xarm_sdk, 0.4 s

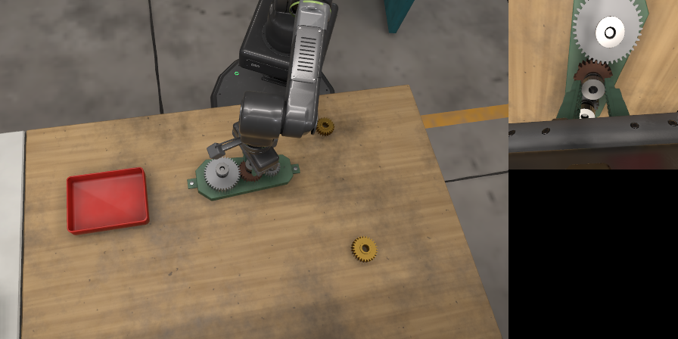R 591 31 72, 0 0 -100, -68 -73 0, 29. Base. Camera 952 85 929, -38 -5 -92, -29 96 7
arm.set_servo_cartesian([590.6, 31.5, 72.4, 180.0, 0.1, -43.2])
arm.set_gripper_position(224)
base.move(0.0, 0.0, 0.0)

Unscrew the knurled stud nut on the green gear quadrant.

arm.set_servo_cartesian([590.8, 30.6, 72.7, 179.9, 0.2, -13.7])
arm.set_gripper_position(340)
base.move(0.1, -0.2, 0.0)
